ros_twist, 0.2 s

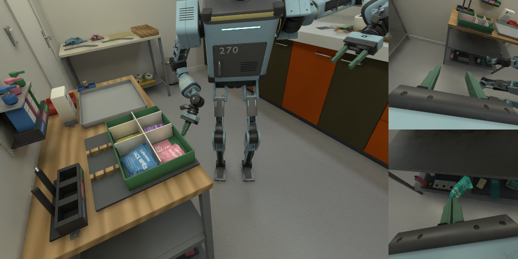R 215 -323 591, 57 -41 -71, -58 -81 0, 2. L 374 369 1037, 42 -71 -57, -85 -52 2, 59. Base. Camera 1217 -92 1352, -80 -13 -59, -10 99 -9

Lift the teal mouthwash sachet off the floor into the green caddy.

right_twist: {linear: {x: 0.000, y: 0.000, z: 0.000}, angular: {x: 0.00, y: 0.00, z: 0.00}}
right_gripper: {position: 0.001}
left_twist: {linear: {x: 0.000, y: 0.000, z: 0.000}, angular: {x: 0.00, y: 0.00, z: 0.00}}
left_gripper: {position: 0.059}
cmd_vel: {linear: {x: 0.000, y: 0.000}, angular: {z: 0.00}}
